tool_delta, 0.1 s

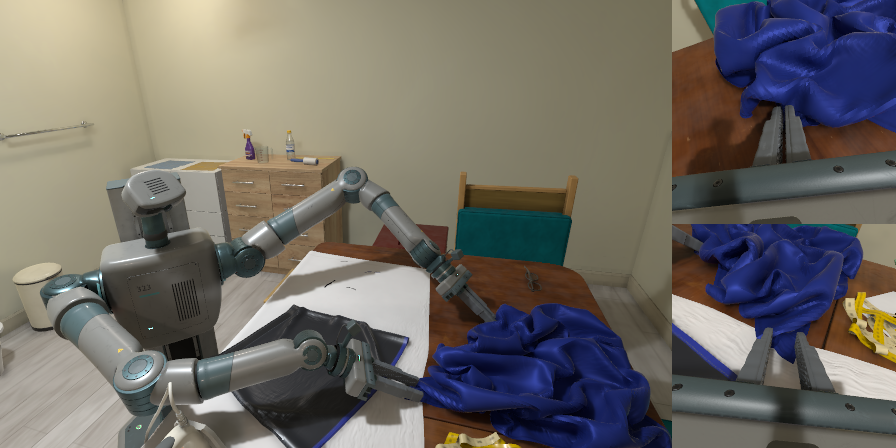R 151 667 668, 89 46 2, 2 0 -100, 33. L 417 667 915, 64 59 -49, -61 1 -79, 5. Camera 1446, -1 36 93, 100 4 0

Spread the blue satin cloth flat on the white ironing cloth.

R491500507500492501490 L495496494503496498495
